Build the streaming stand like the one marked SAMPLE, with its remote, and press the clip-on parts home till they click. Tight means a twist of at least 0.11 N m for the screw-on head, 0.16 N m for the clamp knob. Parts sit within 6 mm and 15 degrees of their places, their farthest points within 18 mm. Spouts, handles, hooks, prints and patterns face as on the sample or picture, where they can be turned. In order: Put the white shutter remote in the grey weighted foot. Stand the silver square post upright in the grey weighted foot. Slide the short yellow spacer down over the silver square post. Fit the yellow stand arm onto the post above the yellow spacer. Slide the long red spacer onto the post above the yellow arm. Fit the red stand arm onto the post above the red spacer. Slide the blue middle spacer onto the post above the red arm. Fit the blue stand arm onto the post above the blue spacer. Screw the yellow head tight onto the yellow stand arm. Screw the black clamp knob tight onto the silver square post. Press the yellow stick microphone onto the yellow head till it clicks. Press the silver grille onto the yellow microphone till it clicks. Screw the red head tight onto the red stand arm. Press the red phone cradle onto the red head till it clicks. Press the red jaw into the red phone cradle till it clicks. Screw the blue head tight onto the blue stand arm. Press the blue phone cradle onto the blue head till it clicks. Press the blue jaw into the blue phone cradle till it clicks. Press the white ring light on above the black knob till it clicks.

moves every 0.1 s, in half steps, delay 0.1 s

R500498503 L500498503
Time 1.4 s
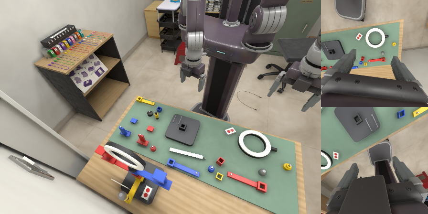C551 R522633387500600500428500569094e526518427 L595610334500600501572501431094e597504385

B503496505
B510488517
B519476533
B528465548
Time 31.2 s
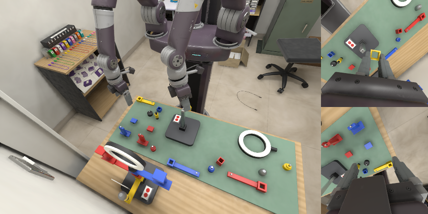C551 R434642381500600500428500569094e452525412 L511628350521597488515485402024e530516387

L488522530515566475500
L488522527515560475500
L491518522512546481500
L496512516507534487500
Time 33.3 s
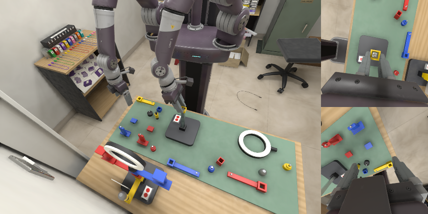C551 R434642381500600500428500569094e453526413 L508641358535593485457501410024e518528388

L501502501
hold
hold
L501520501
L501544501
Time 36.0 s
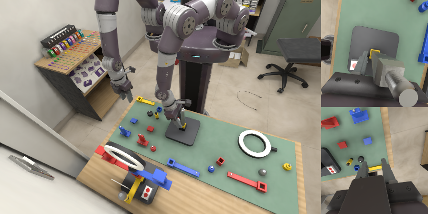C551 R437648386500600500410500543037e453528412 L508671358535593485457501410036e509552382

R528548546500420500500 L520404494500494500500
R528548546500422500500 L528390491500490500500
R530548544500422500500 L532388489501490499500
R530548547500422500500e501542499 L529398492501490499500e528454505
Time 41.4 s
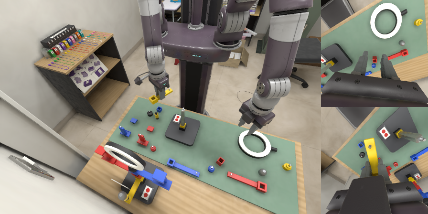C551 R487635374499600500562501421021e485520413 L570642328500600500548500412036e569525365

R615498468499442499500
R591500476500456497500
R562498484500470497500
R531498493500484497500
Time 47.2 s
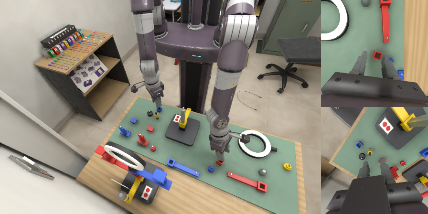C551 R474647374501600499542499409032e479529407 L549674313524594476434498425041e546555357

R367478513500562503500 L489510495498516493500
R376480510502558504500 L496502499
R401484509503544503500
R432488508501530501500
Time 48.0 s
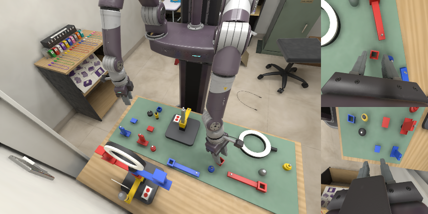C551 R441642377500600500491500400032e458527412 L548676312525593473426500432041e544559357

hold
hold
R501500501
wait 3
L499512504500498500500
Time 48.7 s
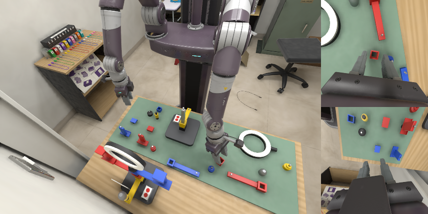C551 R441642377500600500491500400032e458527412 L548676312525593473427500432041e544559357

L496526504
L497532503
L499526501
L501516501
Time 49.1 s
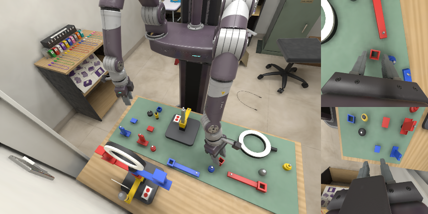C551 R441642377500600500491500400032e458527412 L547681312526593473427500431041e543564357

L501506501499500499460
hold
L499498501
hold
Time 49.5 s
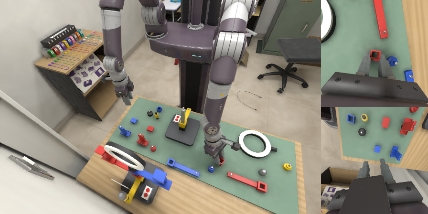C551 R441642377500600500491500400032e458527412 L547683312526593473427500431024e543566356

L499494501
L500474503500498503500
L500448506500496503500
L498412511501488501500
L493386516503480503500
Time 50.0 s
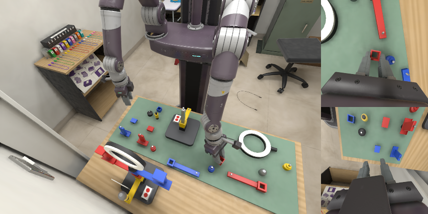C551 R441642377500600500491500400032e458527412 L547678312525593473428499431024e543561357

L491370519503474503500
L491366522503470503500
L490364526504468501500
L485366530504470501500
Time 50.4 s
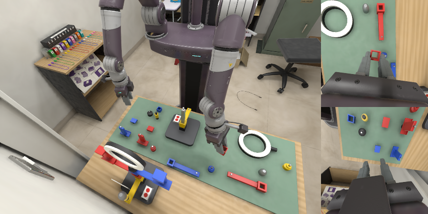C551 R441642377500600500491500400032e458527412 L545653315527593477441498420024e543539363

L469378545504472501500
L451396564504476501500
L432430584503484500500
L418460599501492499500
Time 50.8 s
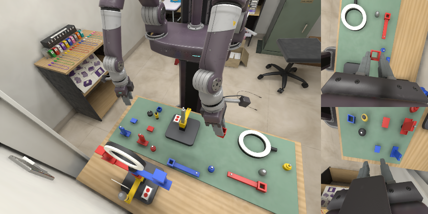C551 R442642377500600500491500400032e458527412 L539628323530594484457499410024e542522374

L411486603503498497500
L411500603503502497500
L414518600501504499500
L422528592499504499500
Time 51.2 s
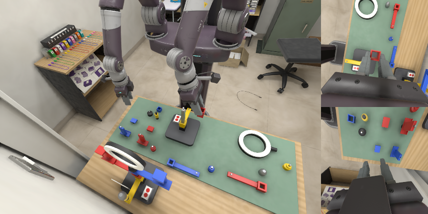C551 R441642377500600500491500400032e458527412 L521623343533593485459500409024e534517386

L443534570
L462530547500502500500
L482520525
hold
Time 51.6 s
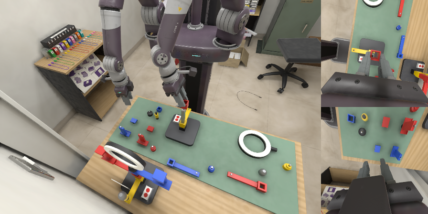C551 R441642377500600500491500400032e458527412 L510629356534593484458499409024e524521392

hold
hold
hold
hold
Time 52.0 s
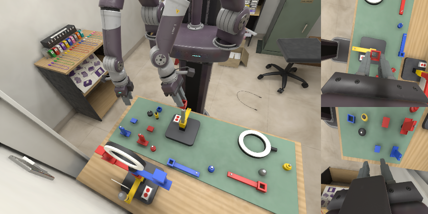C551 R441642377500600500491500400032e458527412 L508631358534593484457500410024e524521392

L501514501
L500526500
L501528501
L501522501500500500500
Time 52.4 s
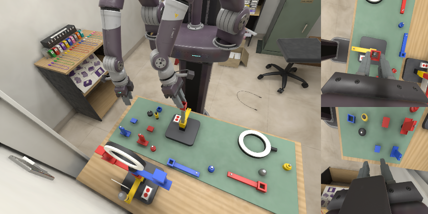C551 R441642377500600500491500400032e458527412 L508634358534593484457500410024e522523392

L501520501
L501516501
L501510501
hold
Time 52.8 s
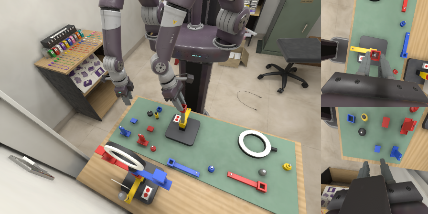C551 R441642377500600500491500400032e458527412 L508638358534593484457500410024e520526390

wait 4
L503498503
hold
hold
L503498500
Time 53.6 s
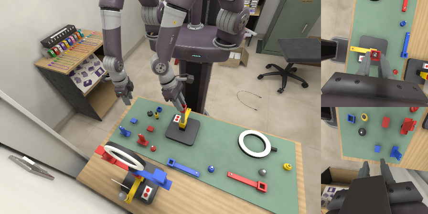C551 R441642377500600500491500400032e458527412 L508638358534593484457500410024e520526390

hold
L501502501
L501520501
L501540501
L501560501
L501572501
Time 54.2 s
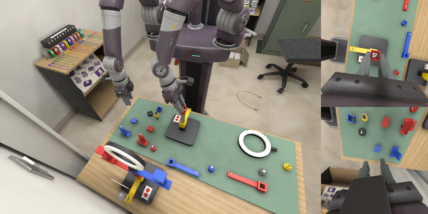C551 R441642377500600500491500400032e458527412 L508643358534593484457500410024e519529389

L501576501
L500568500
L501550501
L501530501
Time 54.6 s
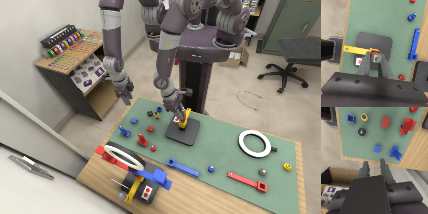C551 R441642377500600500491500400032e458527412 L508658358535592484458500409024e514541385

L501512501
hold
hold
L501500501500500500512
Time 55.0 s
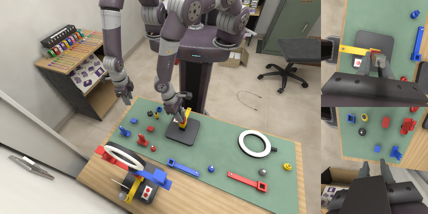C551 R441642377500600500491500400032e458527412 L508662358534592484457500410024e513544385

hold
hold
hold
L503488503
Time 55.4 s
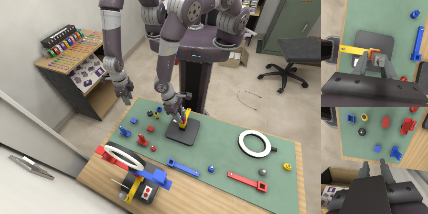C551 R441642377500600500491500400032e458527412 L508662358535592484457500410036e512545385

L503468503
L501448501
L501434501
L503428503
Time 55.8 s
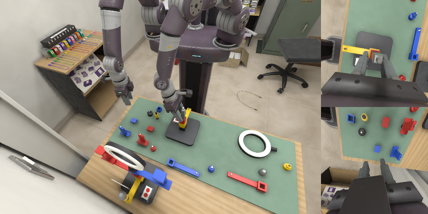C551 R441642377500600500491500400032e458527412 L508656358534593484457500410036e514540386

L506426503
L513432498503498500500
L524442489504496501500
L546468477506494503500
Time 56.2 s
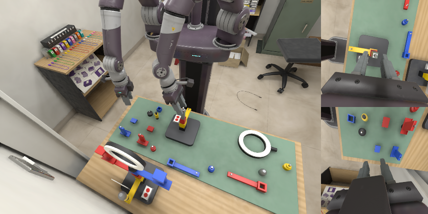C551 R441642377500600500491500400032e458527412 L509643358534593484457500410036e520528389

L571504465509490505500
L589532455510488507500
L599546450512488508500
L602550450510488510500
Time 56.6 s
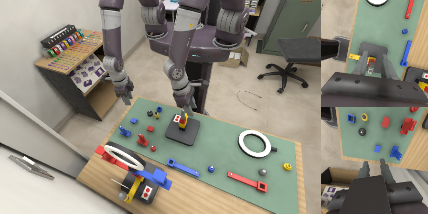C551 R441642377500600500491500400032e458527412 L521641351531595492463504407036e528526382

L602552447507488510500
L597552443506488511500
L593552436505490513500
L587552428502494513500
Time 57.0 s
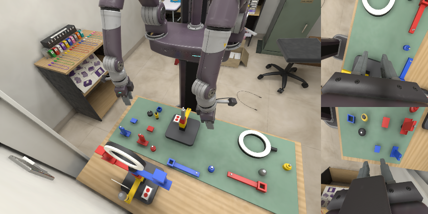C551 R441642377500600500491500400032e458527412 L541651340524597501471508405036e541532368

L578552417500500511500
L571552410500504511500
L561550403499506513500
L556550399498510514500
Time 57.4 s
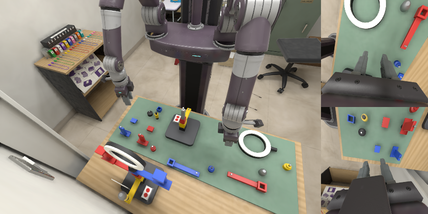C551 R442642377500600500491500400032e458527412 L558662323514599504472508404036e555544355

L553550396496512513500
L550548399495512511500
L548546402495514509500
L541540418495512509500
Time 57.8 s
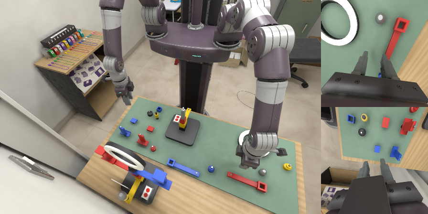C551 R442642377500600500491500400032e458527412 L569673302505600503464504407036e567562346

L529530440495510506500
L516516466496506504500
L505506486
hold
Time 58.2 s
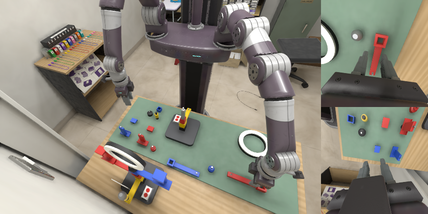C551 R442642377500600500491500400032e458527412 L575680289500600501458501409036e572580344

hold
hold
hold
hold
L497496506
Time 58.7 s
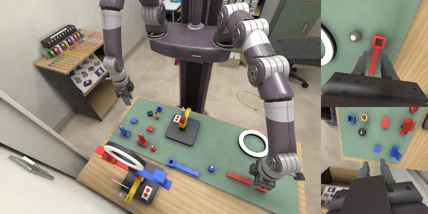C551 R442642377500600500491500400032e458527412 L575680288500600500458500409036e572581345

hold
hold
hold
L496516499
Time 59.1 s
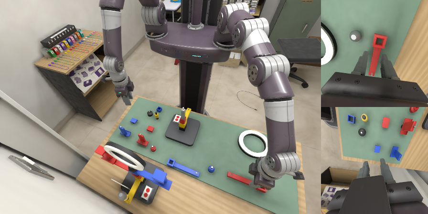C551 R442642377500600500491500400032e458527412 L575680288500600500458500409036e572581344

L490532496
L491538497
L497530500
L500518503
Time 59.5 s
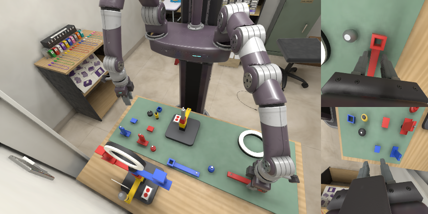C551 R442642377500600500491500400032e458527412 L574686287500600501458501409036e571589345

L500506503499500499464
hold
hold
hold
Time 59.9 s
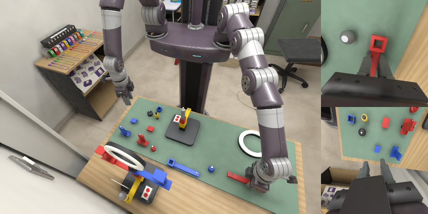C551 R442642377500600500491500400032e458527412 L574688287500600500458500409021e571593346

L499494504
L499474504499496501500
L497450503499490501500
L495428509500472500500
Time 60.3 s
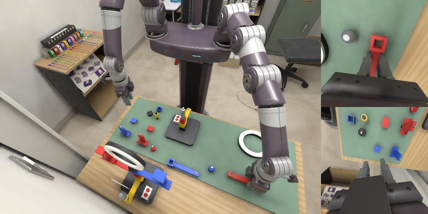C551 R442642377500600500491500400032e458527412 L574685287500600499459499409021e571590345

L492418514500450500500
L489408517500434500500
L488404519501426501500
L487400520501422501500
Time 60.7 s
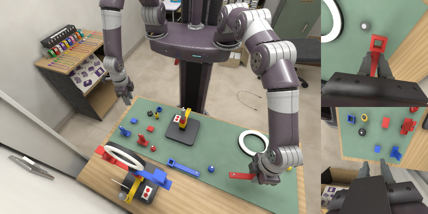C551 R442642377500600500491500400032e458527412 L572669289500600499495499400021e571570345

L487400520501422501500
L486400517503422500500
L487404520503422500500
L482410525501420501500
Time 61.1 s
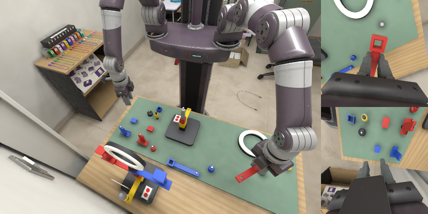C551 R442642377500600500491500400032e458527412 L570649292500600500549499413021e569551348

L476418532500420500500
L467430541500422500500
L459440549501422501500
L451456561501422501500
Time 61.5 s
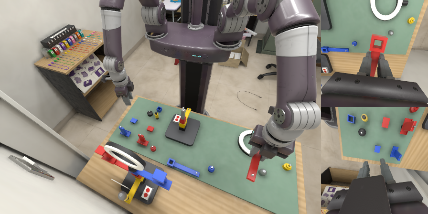C551 R442642377500600500491500400032e458527412 L564634299501600499588499452021e566536355

L441470571501420501500
L429484584501420501500
L422492594500422503500
L417496600500422503500
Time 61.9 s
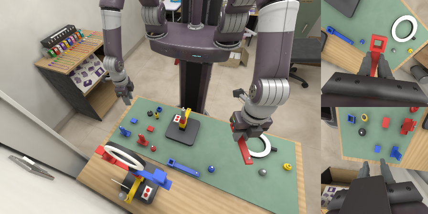C551 R442642377500600500491500400032e458527412 L552628314501600500600499507021e560524364

L414498603501422501500
L413502605501422501500
L413510605501422501500
L416520602500424503500
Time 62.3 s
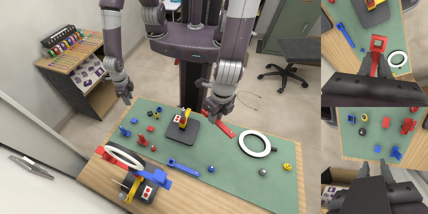C551 R441642377500600500491500400032e458527412 L534629335501600500581500558021e551517375

L424528593500428503500
L441530571502444504500
L461526548503462503500
L480516525501480501500
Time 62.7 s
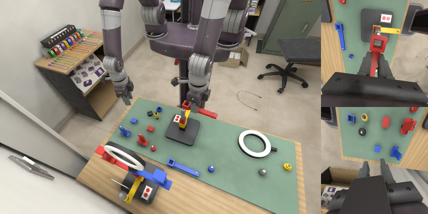C551 R441642377500600500491500400032e458527412 L521634351500600500548500588021e542516382

hold
hold
hold
hold
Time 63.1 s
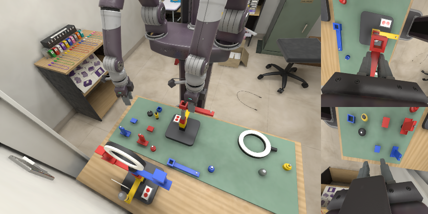C551 R441642377500600500491500400032e458527412 L519636353500600500543500590021e539517383

hold
L501498501
L503498500
hold
L501498501500498500500
hold
L500502503
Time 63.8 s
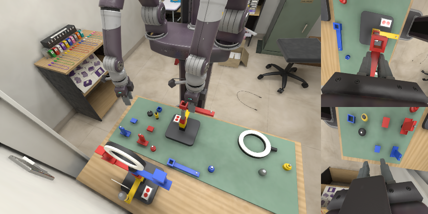C551 R441642377500600500491500400032e458527412 L519636353500600501543499591021e540517382

L499514501499500501500
L496524499
L497526500
L499522501
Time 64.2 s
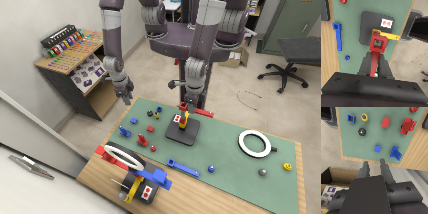C551 R441642377500600500491500400032e458527412 L519638353500600500542500591021e538519381

L501520501
L501516501
L501508501
hold
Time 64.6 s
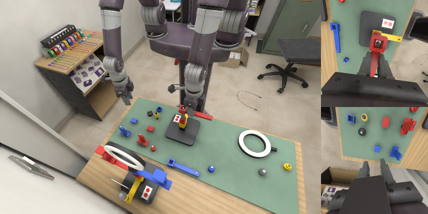C551 R441642377500600500491500400032e458527412 L518643353500600500542500591021e537522379

hold
L500520503
L500542503
L501558501
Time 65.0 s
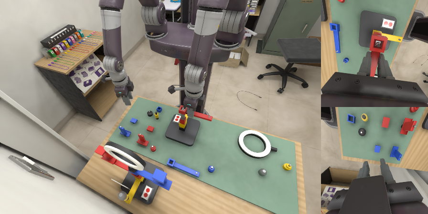C551 R441642377500600500491500400032e458527412 L518645353500600500542500591021e536524378

L500560500
L501548501
L501528501
L501510501
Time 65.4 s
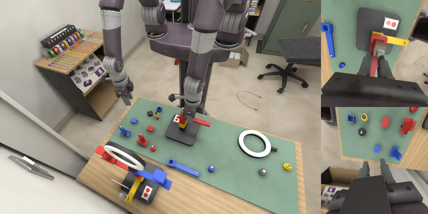C551 R441642377500600500491500400032e458527412 L518657353500600500542500591021e533533373

hold
hold
hold
L500498500500500500500
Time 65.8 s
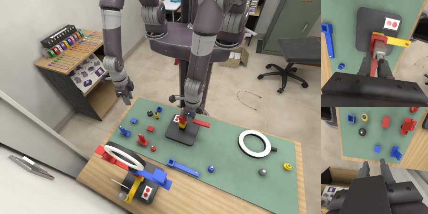C551 R441642377500600500491500400032e458527412 L518658353499600500542501591021e532534372

hold
hold
hold
R517514508500508500509 L503498503500500500511
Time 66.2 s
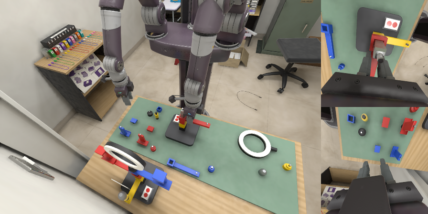C551 R441642377500600500491500400032e458527412 L518658352499600500542500591021e532534372

R536534517500516500500 L504496501
R559558528500526500500 L517486497
R576572533500532500500 L531472491500498500500
R588584538500534500500 L549462480500492500500
